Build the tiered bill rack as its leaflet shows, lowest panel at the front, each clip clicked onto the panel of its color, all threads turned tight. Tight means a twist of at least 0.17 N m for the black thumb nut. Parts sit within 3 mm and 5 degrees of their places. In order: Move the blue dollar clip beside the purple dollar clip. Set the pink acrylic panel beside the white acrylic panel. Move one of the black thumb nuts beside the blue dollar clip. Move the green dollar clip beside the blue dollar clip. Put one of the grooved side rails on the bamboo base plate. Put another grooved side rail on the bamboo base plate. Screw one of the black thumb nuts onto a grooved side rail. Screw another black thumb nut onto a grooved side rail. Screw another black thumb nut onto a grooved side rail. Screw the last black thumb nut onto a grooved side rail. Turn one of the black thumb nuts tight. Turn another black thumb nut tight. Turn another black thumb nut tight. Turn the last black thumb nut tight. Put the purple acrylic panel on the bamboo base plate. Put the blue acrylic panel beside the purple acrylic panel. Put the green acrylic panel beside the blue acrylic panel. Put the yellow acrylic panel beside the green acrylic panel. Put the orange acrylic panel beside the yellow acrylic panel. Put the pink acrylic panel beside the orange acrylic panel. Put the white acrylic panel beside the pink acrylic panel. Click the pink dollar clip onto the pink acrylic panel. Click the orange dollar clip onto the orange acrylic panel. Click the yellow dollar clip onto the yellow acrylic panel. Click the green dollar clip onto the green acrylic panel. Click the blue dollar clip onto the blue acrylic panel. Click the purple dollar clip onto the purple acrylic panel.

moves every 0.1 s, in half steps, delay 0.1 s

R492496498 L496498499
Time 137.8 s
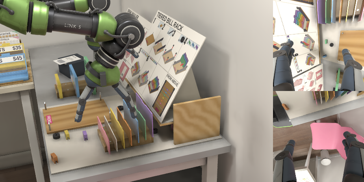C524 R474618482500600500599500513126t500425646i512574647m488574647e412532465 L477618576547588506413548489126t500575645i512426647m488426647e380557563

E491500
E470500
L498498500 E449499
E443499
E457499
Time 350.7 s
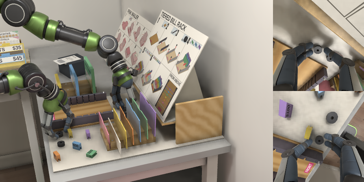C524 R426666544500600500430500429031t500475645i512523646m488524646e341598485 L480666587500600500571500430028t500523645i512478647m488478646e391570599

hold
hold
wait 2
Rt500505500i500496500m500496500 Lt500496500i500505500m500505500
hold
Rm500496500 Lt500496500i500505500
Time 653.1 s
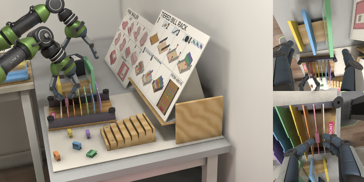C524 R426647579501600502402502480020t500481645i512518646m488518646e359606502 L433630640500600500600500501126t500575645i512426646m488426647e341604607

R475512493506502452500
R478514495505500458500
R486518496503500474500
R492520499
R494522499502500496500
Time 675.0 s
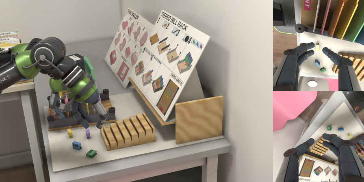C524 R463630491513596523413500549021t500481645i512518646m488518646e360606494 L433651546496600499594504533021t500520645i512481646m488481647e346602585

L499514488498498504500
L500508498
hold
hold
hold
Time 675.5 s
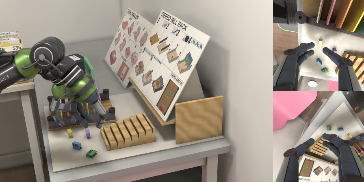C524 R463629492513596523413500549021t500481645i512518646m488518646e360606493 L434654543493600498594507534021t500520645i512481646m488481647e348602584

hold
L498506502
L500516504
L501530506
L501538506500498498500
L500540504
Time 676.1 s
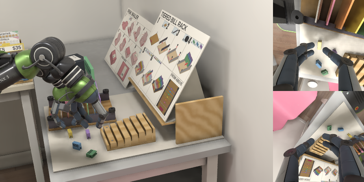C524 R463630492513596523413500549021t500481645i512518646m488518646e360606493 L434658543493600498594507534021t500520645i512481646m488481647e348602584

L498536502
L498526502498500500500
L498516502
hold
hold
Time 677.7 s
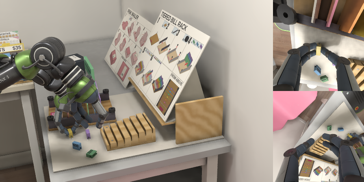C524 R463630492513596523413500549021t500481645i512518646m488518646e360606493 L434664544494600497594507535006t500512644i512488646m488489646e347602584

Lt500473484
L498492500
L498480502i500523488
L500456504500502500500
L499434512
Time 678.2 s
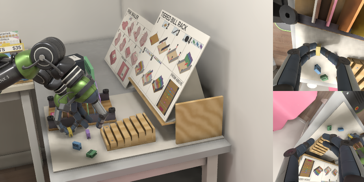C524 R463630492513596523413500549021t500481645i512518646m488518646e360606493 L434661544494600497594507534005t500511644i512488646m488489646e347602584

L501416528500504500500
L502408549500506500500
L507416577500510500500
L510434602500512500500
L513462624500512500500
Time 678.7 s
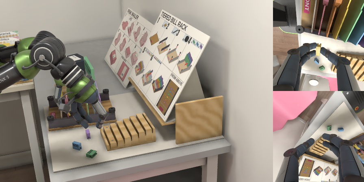C524 R463630492513596523413500549021t500481645i512518646m488518646e360606493 L436643556494600497595507529005t500511644i512488646m488489646e346603588

L514482635502512500500
L513498624502512500500
L509506604500512500500
L505510571500510500500
L503512543
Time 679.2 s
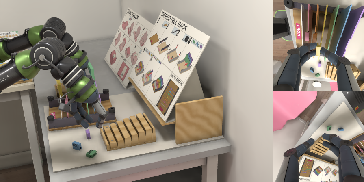C524 R463629492513596523413500549021t500481645i512518646m488518646e360606493 L439642580493600498598507521005t500511644i512488646m488489646e343604595

L500512520502504500500
L499508508
L498504502
hold
hold
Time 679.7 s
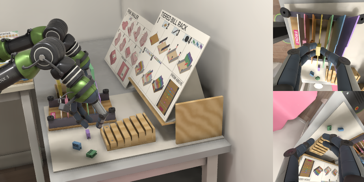C524 R463630492513596523413500549021t500481645i512518646m488518646e360606494 L439644583493600499598507519005t500511644i512488646m488489646e342604596

Lt500474486i500524488
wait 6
L498500500498500502500
L498502500496502503500
L500504500493502505500
L500506500495502505500
L498508502498502504500
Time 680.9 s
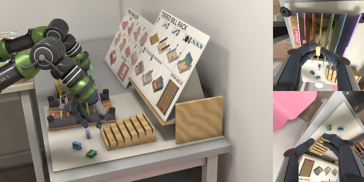C524 R463630492513596523413500549021t500481645i512518646m488518646e360606494 L439645583491599496598510518005t500511644i512488646m488489646e344604596

L498510500
L498510500
L498508500
hold
hold
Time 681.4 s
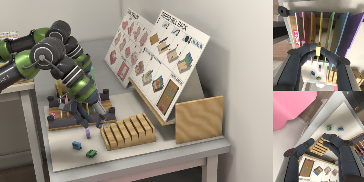C524 R463629492513596523413500549021t500481645i512518646m488518646e360606494 L439647583489599496598511517005t500511644i512488646m488489646e344604596

hold
Lt500480490i500519491m500519491
Lt500493497i500507497m500507497
Lt500501500i500499500m500499500
Lt500502500i500498500m500498500
Lt500503500i500497500m500497500
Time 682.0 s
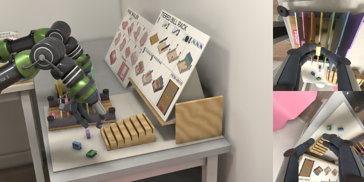C524 R463630492513596523413500549021t500481645i512518646m488518646e360606494 L439647583489599496598511517010t500514645i512487647m488487647e344604596

Lt500503500i500496500m500496500
Lt500503500
Li500497500m500496500
Lt500502501i500498500
Lt500502501
hold
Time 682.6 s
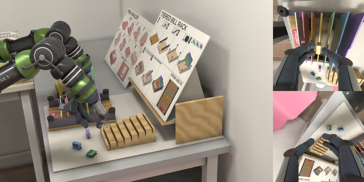C524 R463630492513596523413500549021t500481645i512518646m488518646e360606494 L439647583489599496598511517018t500517645i512482647m488482647e344604596

L498496502t500502500
L498494502
L496486500500500498500
L494480499501500492500
L486484496504498480500
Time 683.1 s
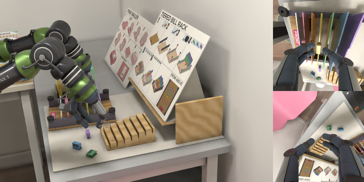C524 R463630492513596523413500549021t500481645i512518646m488518646e360606494 L439646583490599496598511517021t500519645i512482647m488482647e343604596

L478492495508498467500
L474502495509496457500
L472508495512496453500
L474512495511498457500
L478514495509498463500
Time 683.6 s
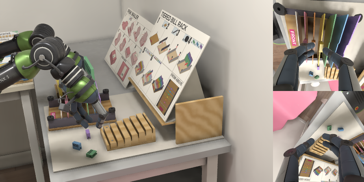C524 R463629492513596523413500549021t500481645i512518646m488518646e360606494 L436645582513599501597487519021t500520645i512482647m488482647e329606598

L484516496505500474500
L490520499
L494524499
L494530499
L494532499t500497500
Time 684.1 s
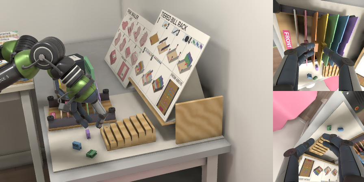C524 R463629492513596523413500549021t500481645i512518646m488518646e360606493 L434647581532595506593467519023t500522645i512482647m488482647e318606601

L494534499t500495500
Lt500493500
Lt500492500
Lt500491500
Lt500490500
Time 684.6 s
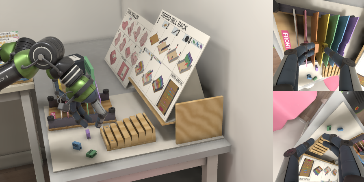C524 R462629492513596523413501549021t500481645i512518646m488518646e360606494 L434647581535594506592465519025t500524645i512482647m488482647e317606601

Lt500490500
Lt500489500
Lt500489499
L494534499t500488499
Lt500488498
Lt500487498
Rt500496500i500504500m500504500 L494532499t500487497
R502502500506506501500t500490500i500510500m500510500 L496518500t500486497
R500504502514512500500t500491500 L496502500
R498508504528524499500 L496494501t500486496
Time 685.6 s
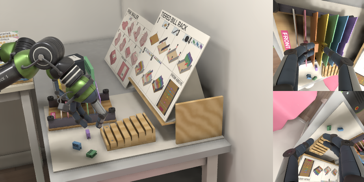C524 R463629492514596523413500550027t500477645i512521646m488521646e360606493 L434647581535593506592464519023t500522647i512482647m488481647e317606601

R495510505542536499500 L495490505497498510500
R491512505555548499500 L489484521495494507500t500492497
R489514507565556498500 L483474538491490505500t500499499
R489516509568562500500 L476472564487482506500t500508502
R489518511570564503500 L471472585483476508500t500510503
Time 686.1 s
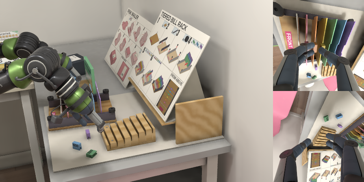C524 R462632493524584548430481569040t500471645i512528646m488528646e355607494 L433644584530595505593470522010t500508643i512482647m488481647e317606601

R491520511568564504500 L468474601479470509500t500509502
R490520513568564506500 L464476610479468509500
R490518513567566508500 L462478612477466509500
R490518513567566510500 L462480614479466509500t500501500
R488520513565568512500 L460480614479466509500
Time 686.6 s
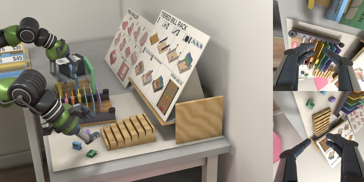C524 R461636497554551567472436572040t500471645i512528646m488528646e343606497 L425638608523597494586482548020t500519645i512482647m488481647e312606599

R490520515565568514500 L462480614479466509500
R490518517564568518500 L465480605479470509500
R490516517564568520500 L469482591483474508500
R490516515562568522500 L476488568487480506500
R490516517562568522500 L482492546491486505500
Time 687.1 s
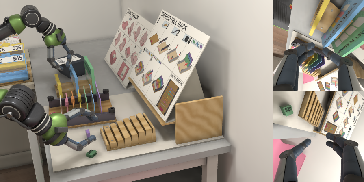C524 R460639500581530551512408536040t500471645i512528646m488528646e332604499 L417634630519597483573497568021t500519645i512482647m488481647e317606597

R492516517562568524500 L489494525
R492514515561568526500
R492514515559568529500 L498498502
R494514515559570531500
R496514518556570533500
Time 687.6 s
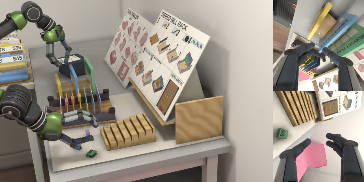C524 R459643503593531518535408480040t500471645i512528646m488528646e327602495 L416633635518596481570501571021t500519645i512482647m488481647e319606598

R496512518556570535500
R496510518554568537500
R496510516554568539500
R496512514553568541500
R498512514553570543500
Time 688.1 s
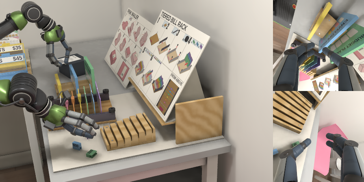C524 R458646506585552490533434433040t500471645i512528646m488528646e331604492 L416633635518596481570500571021t500519645i512482647m488481647e319606598

R498512514551570547500
R498512514549568548500
R499510512547568548500
R499512512546568550500
R499512512546568552500
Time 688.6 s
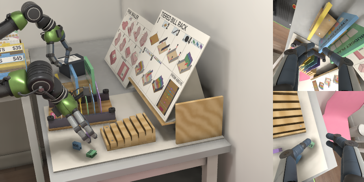C524 R457650509548585479500476403040t500471645i512528646m488528646e347606493 L416634635518596481570500571021t500519645i512482647m488481647e319606598

R499512510544566554500
R499514508538558549500
R499516506533550542500
R499516506522536531500
R498516504516524520500
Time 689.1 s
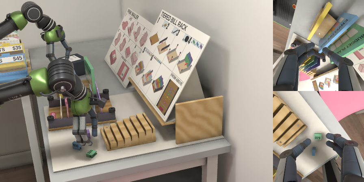C524 R457653511509599493464497407040t500471645i512528646m488528646e359606494 L416634635518596481570500571021t500519645i512482647m488481647e319606598

R498514502
R498510500
R498506500
R498502500500500500500
hold
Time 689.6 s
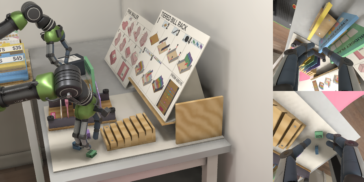C524 R457656512500600500454500411040t500471645i512528646m488528646e362606494 L416633635518596481570500571021t500519645i512482647m488481647e319606598

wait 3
R498498498
L500500498
hold
R500500498
hold
hold
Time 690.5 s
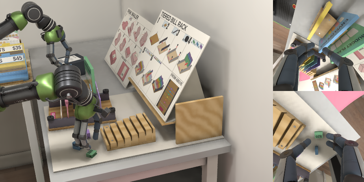C524 R457656512500600500454500411040t500471645i512528646m488528646e362606494 L416634634518596481570500571021t500519645i512482647m488481647e319606598

R498498500
R498502500
R498508502500502500500
R500520502500504500500
R500532502500506500500
R500538500
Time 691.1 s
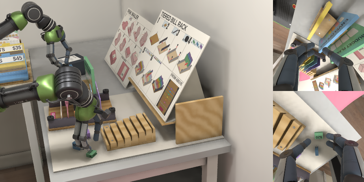C524 R457658512500600500453500412040t500471645i512528646m488528646e362606494 L416634634518596481570500571021t500519645i512482647m488481647e319606598

R498538500
R498532500
R498522500
R498512500
hold
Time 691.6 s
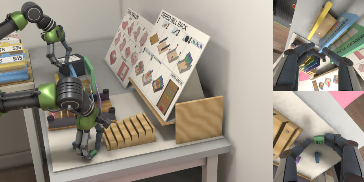C524 R457665512500600500452500412040t500471645i512528646m488528646e362606494 L416634634518596481570500571021t500519645i512482647m488481647e319606598

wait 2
Rt500505500i500496500m500496500
hold
Ri500496500m500496500
Rt500505500i500496500m500496500
Rt500505500i500496500m500496500
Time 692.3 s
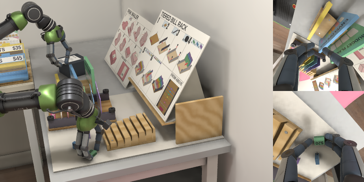C524 R457666512500600500452500412032t500476645i512525646m488524646e362606494 L416634634518596481570500571021t500519645i512482647m488481647e319606598

Ri500496500m500496500
Rt500505500i500496500m500496500
Rt500501500i500501500m500500501
Rt500508497i500495498m500495498
Rt500516493i500489496m500489496
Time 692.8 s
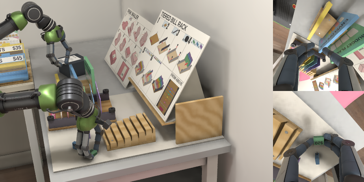C524 R457666512500600500452500412025t500480646i512522646m488522647e362606494 L416634634518596481570500571021t500519645i512482647m488481647e319606598

Rt500521490i500483494m500483493
Rt500519492
hold
R498494500
R498490500t500516494i500485495m500485495
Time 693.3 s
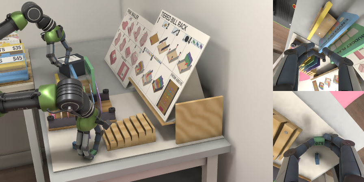C524 R457666512500600500452500412022t500482644i512521646m488521646e362606494 L416634634518596481570500571021t500519645i512482647m488481647e319606598

R498482500t500511497i500489497m500488497
R498476500t500511496
R498472500t500512496
R498476500m500489496
R500480500
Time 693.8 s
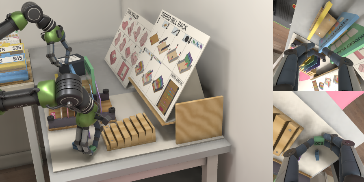C524 R457662512500600500452500412022t500481645i512521646m488520646e362606494 L416634634518596481570500571021t500519645i512482647m488481647e319606598

R498488500
hold
hold
hold
R500490500 L496496485504504499500t500501500i500499500m500499500
R500480500 L496496467508510497500
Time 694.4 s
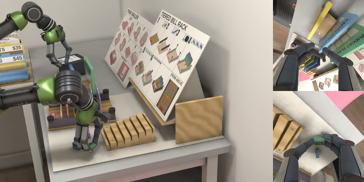C524 R457660512500600500452500412022t500481645i512521646m488520646e362606494 L416634634518597482571500571021t500519645i512482647m488481647e318606598

R500462500 L494494437515522494500
R496448501 L491492408521534491500t500501500
R491438509503498504500 L490490382528546487500
R481436522507494511500 L488488366530552486500
R466446544515488522500 L489488358532554484500
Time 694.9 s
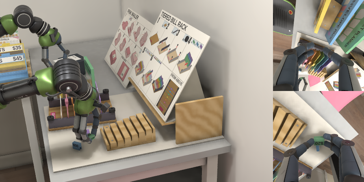C524 R456649514498600502453500412022t500481645i512521646m488520646e363606494 L415632614522597493586484549023t500521645i512481647m488481647e306605597

R452458565522482533500 L487488355532556484500
R437474587529476542500t500513495i500488496m500488496 L487490355532556484500
R429484600532472548500t500515494i500487496m500486495 L487490355532556484500
R422490607534470553500t500517493i500485495m500485494 L489490356532556484500
R420490609536470555500t500518493m500484494 L489490358530554486500
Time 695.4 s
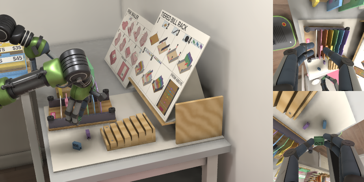C524 R444643530471594516466506406022t500482644i512520646m488520646e369605495 L413630586532595506594468508023t500521645i512481647m488481647e299603606

R418492609538470555500i500485495 L490492370528550487500
R420492609538472555500 L494496388524542489500
R425494602534474551500 L498504421517532492500
R434494591529476546500 L500510452511520495500
R449496568522482533500 L503510478
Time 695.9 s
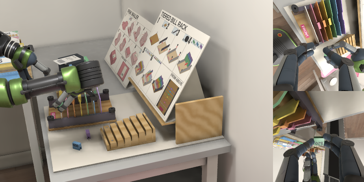C524 R426641553433569527482520404021t500482644i512520646m488520646e376604499 L412629562543590512588462472023t500521645i512481647m488481647e306604612

R466498546517488524500 L501508490
R481498524t500516494i500487496m500486495 L500504498
Rt500512496i500490497m500489496
hold
hold
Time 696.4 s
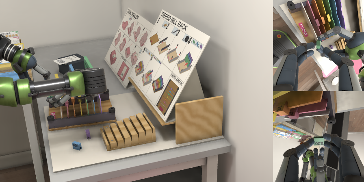C524 R421640561422556528486527405022t500481645i512520646m488520646e380603502 L413630560544589512587461469023t500521645i512481647m488481647e307604612

hold
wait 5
L500506502497502494500
L501514504494504487500
L503524508492504485500
L507528509490504485500
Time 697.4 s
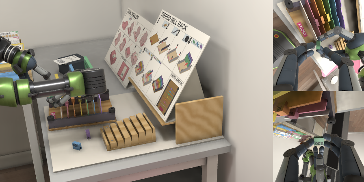C524 R421640561422556528486527405022t500481645i512520646m488520646e380603502 L413633561549587508584456469023t500521645i512481647m488481647e304604614

L509530507493502489500
L512528503
L510520499
L508514499
hold
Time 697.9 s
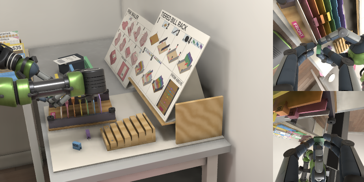C524 R421640561422556528486527405022t500481645i512520646m488520646e380603502 L416638562553585505582451469023t500521645i512481647m488481647e302603614

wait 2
Lt500496500i500504500m500504500
Lt500495500i500505500m500505500
Li500505500m500505500
Lt500495500i500505500m500505500
Lt500495500i500505500m500505500
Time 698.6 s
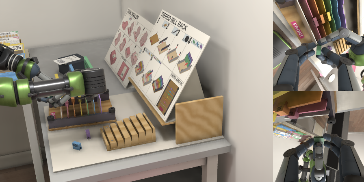C524 R421640561422556528486527405022t500481645i512520646m488520646e380603502 L416638562553585505582451469015t500517645i512485647m488484647e302603614

Li500505500m500505500
Lt500501500i500505500m500505500
Lt500494497i500505498m500505498
Lt500482492i500513494m500513494
Lt500471484i500520489m500520489
Lt500470482i500522488m500522488
Li500523488m500523488
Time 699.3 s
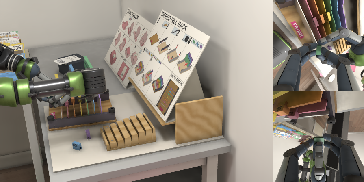C524 R421640561422556528486527405022t500481645i512520646m488520646e380603502 L416638562553585505582451469006t500512645i512489646m488489646e302603614

Lt500472483
Lt500472484
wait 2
Rt500506498i500495498m500494498
Rt500499500i500499500m500499500
Rt500498500i500502500m500501500
Rt500497500i500503500m500503500
Rt500497500i500504500m500504500
Rt500494500i500505500m500505500
hold
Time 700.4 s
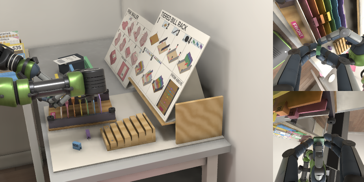C524 R421640561422556528486527405029t500477645i512524646m488524646e380603502 L416638562553585505582451469005t500512644i512489646m488489646e302603614

hold
hold
hold
R500496500t500499500
R506494499
R517486492
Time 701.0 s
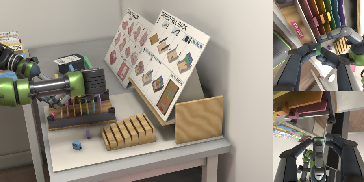C524 R421640561422556528486527405037t500472645i512527646m488527646e380603502 L416638562553585505582451469005t500512644i512489646m488489646e302603614

R532476486
R546468471497502494500
R554464452490506485500
R555470428483512472500
R550478405475520457500
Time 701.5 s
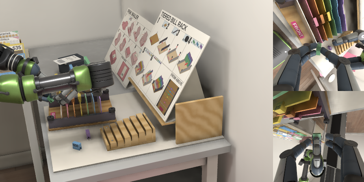C524 R431634554428563527484524404038t500472645i512527646m488527646e385601501 L416638562553585505582451469005t500512644i512489646m488489646e302603614

R540490388470524446500
R531498379465528439500
R527504374461528437500
R528508372460530435500
R528510372460530433500
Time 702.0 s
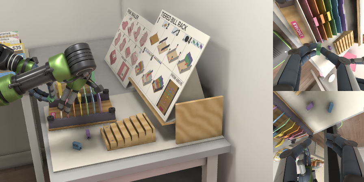C524 R440635527468593518471509405038t500472645i512527646m488527646e369605495 L416638562553585505582451469005t500512644i512489646m488489646e302603614

R528510372460530433500
R525510378461528437500
R523508392465524443500 Lt500473484i500524487m500524487
R519508414469520454500
R514506437478514465500
